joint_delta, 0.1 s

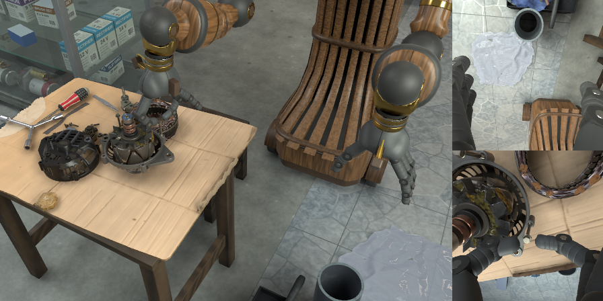R joints 35 -2 77 -5 -106 -166, 655 -239 603, 10 -7 -99, -96 25 -11, 16, tips 0 -18 129, 23 101 130, 0 16 131, -23 102 129. L joints 26 0 88 0 -114 90, 579 237 577, 0 0 -100, 0 -100 0, 126, tips 0 76 145, 23 -74 147, 0 -74 147, -23 -74 147. Torso joints 497. Camera 1271 288 1242, -64 -37 -68, -48 88 -2

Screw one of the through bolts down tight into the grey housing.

R498500504499500481501t500500500i500502498m500500500r500501499
